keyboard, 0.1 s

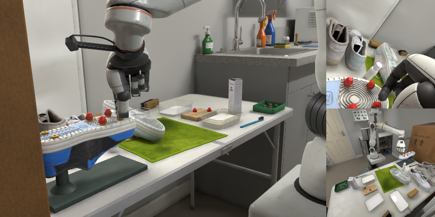R -110 210 780, -1 99 12, -19 -12 98, 7, tips 25 46 154, 26 84 157, 9 64 89, -15 61 80, -31 59 73. Base. Camera 1072, -1 24 97, 100 3 0

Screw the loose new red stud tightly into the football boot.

> a1 w1 q9 z3 middle 0 -1 3 ring 0 -1 4 little 0 -2 2
